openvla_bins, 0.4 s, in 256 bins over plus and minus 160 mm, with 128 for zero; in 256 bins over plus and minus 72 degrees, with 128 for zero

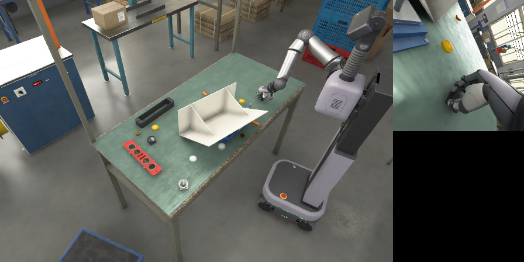R 429 -216 1692, 11 57 82, -75 -49 44, 17, tips 9 21 104, 19 45 103, 4 56 105, -8 36 47. Base. Camera 1915, 1 -68 -74

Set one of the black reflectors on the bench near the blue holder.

128 131 131 128 128 128 6 128 128 128 128 128 128 128 128 128 128 128 128 128 128 128
